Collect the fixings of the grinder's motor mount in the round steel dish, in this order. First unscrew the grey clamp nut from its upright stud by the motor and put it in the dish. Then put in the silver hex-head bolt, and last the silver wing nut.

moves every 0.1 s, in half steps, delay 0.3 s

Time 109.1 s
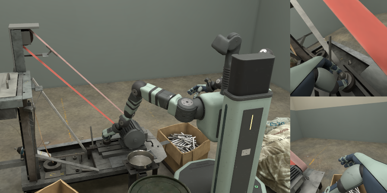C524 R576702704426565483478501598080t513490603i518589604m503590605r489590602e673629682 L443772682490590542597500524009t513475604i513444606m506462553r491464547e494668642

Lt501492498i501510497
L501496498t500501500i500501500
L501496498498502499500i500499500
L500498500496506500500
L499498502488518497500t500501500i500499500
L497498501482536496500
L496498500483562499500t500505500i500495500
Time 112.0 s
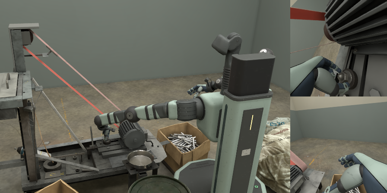C524 R576702704426565483478501598080t513490603i518589604m503590605r489590602e673629682 L443772683497600501480500402019t512482604i512438605m505463562r491467555e486698623

hold
Lt500498500i500502500
L500498500t500496500i500504500
L500498500500498500500t500496500i500504500
Lt500496500i500504500
L503496499t500497500i500504500
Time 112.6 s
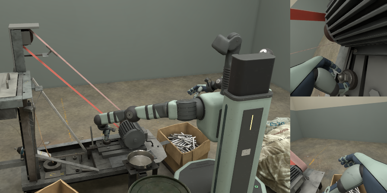C524 R576702704426565483478501598080t513490603i518589604m503590605r489590602e673629682 L443771683497600501480500402019t512482604i512438605m505463562r491467555e486698624

L503496499500498500500t500497500i500504500
Lt500501500i500505500
L503496499498496499500t500497499
L503498499498486495500t501489497i502510497m500500498r500499498
L501498498499470487500t502482494i503516494m500500497r500500497e498468519
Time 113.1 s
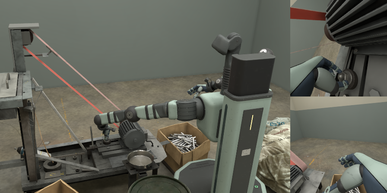C524 R576702704426565483478501598080t513490603i518589604m503590605r489590602e673629682 L443771683497600501481500402012t513478604i513443605m505463562r491467555e486698624

L497498497501450474500t503482495i503516494
L495496496503432464500t503482494i502517494m500500497r500500498
L496498494508422462500t503482495m500500497r500500498
L497498492512420468500t503483495r500500498
L500498491513422477500m500500497r500500498
